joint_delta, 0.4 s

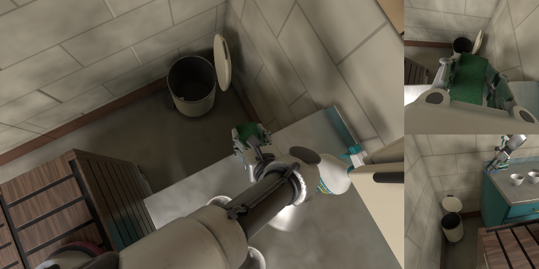R joints -1 32 99 52 51 71, 834 42 939, 15 62 -77, 97 -26 -1, 54. Camera 681 -2 1664, 6 14 -99, 89 -45 -1

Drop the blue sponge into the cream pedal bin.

R428585465559447481499
